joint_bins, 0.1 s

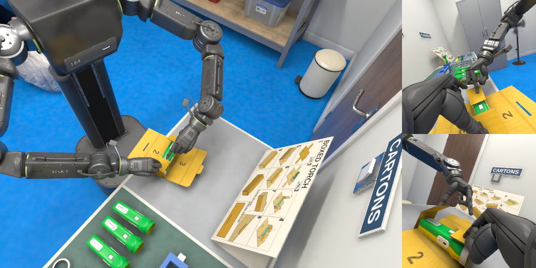R joints 55 47 -88 100 38 -1 48, 505 -37 61, 9 61 -79, 72 50 48, 0, tips 18 37 67, 14 43 105, 5 37 63, -8 33 56, -18 33 50. L joints 66 38 -84 83 123 -45 -37, 507 36 94, -30 -36 -88, -43 88 -21, 59, tips 13 10 103, 13 -88 104, 5 -37 62, -8 -34 56, -18 -33 50. Torso joints 730. Base. Camera 865 -252 917, -34 42 -84, 69 72 8

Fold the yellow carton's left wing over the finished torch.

128 128 128 128 128 128 128 0 128 128 128 128 128 128 128 128 128 128 128 128 128 128 128 128 124 127 122 128 123 128 185 128 128 128 128 128 128 128 128 128 128 128 128 128 128 128 128 128 128 128
